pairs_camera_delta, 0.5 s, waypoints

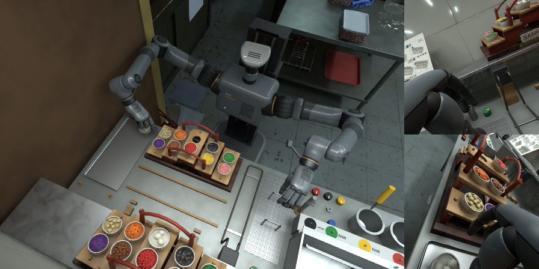R -276 -50 1213, -5 57 82, 73 59 -36, 39, tips 16 8 124, 27 84 125, 6 44 75, -13 40 66. L 294 227 923, -40 72 56, 24 -51 83, 36, tips 17 -20 124, 26 -73 125, 6 -73 125, -15 -73 121. Base. Camera 1869, 3 -55 -84

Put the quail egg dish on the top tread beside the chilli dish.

R: position x=-16 y=+8 z=+33 rotation rx=+1.5 ry=+0.4 rz=-1.0 grip=+1 thumb thumb_x=+0 thumb_y=+0 thumb_z=+0 index index_x=+0 index_y=+0 index_z=+0 middle middle_x=+0 middle_y=+0 middle_z=-1 ring ring_x=+0 ring_y=+0 ring_z=-1 | L: position x=+0 y=+0 z=+0 grip=-1 thumb thumb_x=+0 thumb_y=+0 thumb_z=+0 index index_x=+0 index_y=-1 index_z=+0 middle middle_x=+0 middle_y=+0 middle_z=+0 ring ring_x=+0 ring_y=+0 ring_z=+0 | base forward=+0 left=+0 turn_left=+0.0
